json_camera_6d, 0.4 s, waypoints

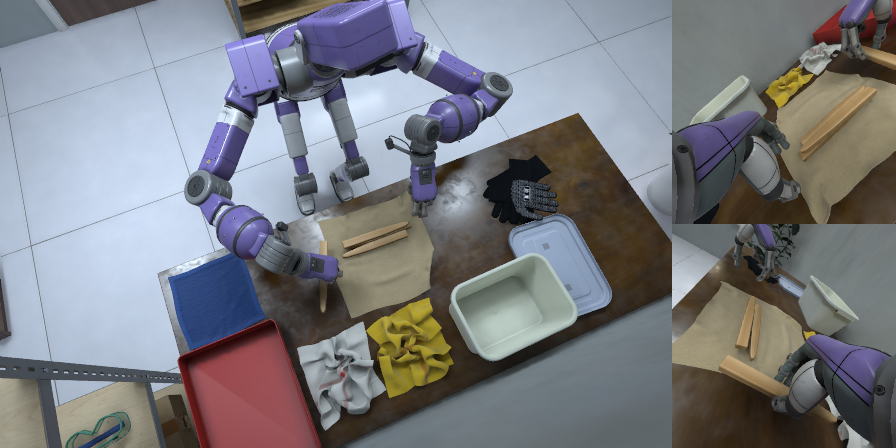R -30 131 1171, 2 36 93, 100 6 -4, 17, tips 15 27 124, 24 58 126, 7 60 125, -10 42 56. L 218 -62 1218, 1 37 93, -18 -91 36, 50, tips 15 -14 124, 24 -79 125, 6 -79 125, -10 -41 66. Base. Camera 1200, 0 -35 -94
{"right": {"position": [-0.030, 0.131, 1.171], "rotation": [0.068, -0.932, 0.357, 0.998, 0.057, -0.040], "gripper": 0.017, "thumb": [0.015, 0.027, 0.124], "index": [0.024, 0.058, 0.126], "middle": [0.007, 0.060, 0.125], "ring": [-0.010, 0.042, 0.056]}, "left": {"position": [0.218, -0.062, 1.218], "rotation": [-0.985, 0.165, -0.059, -0.175, -0.915, 0.364], "gripper": 0.050, "thumb": [0.015, -0.014, 0.124], "index": [0.024, -0.079, 0.125], "middle": [0.006, -0.079, 0.125], "ring": [-0.010, -0.041, 0.066]}, "base": [0.000, 0.000, 0.000]}

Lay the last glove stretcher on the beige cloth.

{"right": {"position": [0.027, 0.090, 1.183], "rotation": [0.497, -0.811, 0.309, 0.868, 0.458, -0.192], "gripper": 0.003, "thumb": [0.016, 0.042, 0.121], "index": [0.022, 0.050, 0.123], "middle": [0.006, 0.055, 0.123], "ring": [-0.010, 0.041, 0.057]}, "left": {"position": [0.239, -0.073, 1.222], "rotation": [-0.986, 0.158, -0.055, -0.167, -0.916, 0.365], "gripper": 0.050, "thumb": [0.015, -0.015, 0.124], "index": [0.024, -0.079, 0.125], "middle": [0.006, -0.079, 0.125], "ring": [-0.010, -0.041, 0.065]}, "base": [0.000, 0.000, 0.000]}
